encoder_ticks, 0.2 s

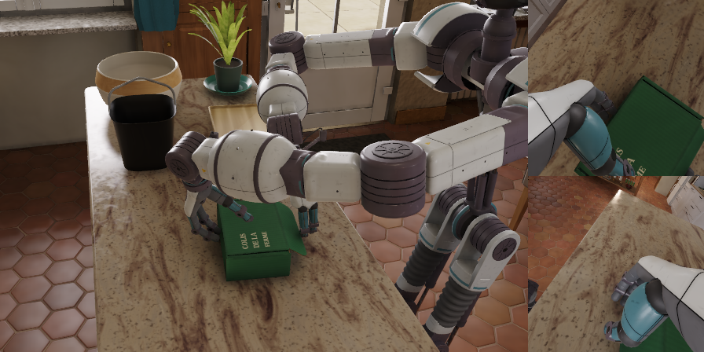R joints 79 44 -89 117 86 -61 -9, 469 -19 48, -17 -15 -97, 13 98 -17, 41, tips 22 27 153, 30 88 154, 6 88 155. L joints 95 19 -101 68 107 -82 16, 684 3 94, -68 20 -71, -56 48 67, 97, tips 21 1 153, 29 -117 154, 6 -116 154. Torso joints 568. Base. Camera 947 1042 938, -27 -79 -55, -95 30 3
2952,2543,1039,3380,3030,1357,1949,41,22,27,153,30,88,154,6,88,155,3127,2264,904,2816,3263,1120,2231,97,21,1,153,29,-117,154,6,-116,154,568,0,0,2048

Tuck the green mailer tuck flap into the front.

2956,2539,1040,3362,3040,1354,1936,42,22,27,153,30,88,154,6,90,155,3126,2264,904,2817,3263,1120,2230,95,22,0,153,30,-116,155,6,-116,154,568,0,0,2048
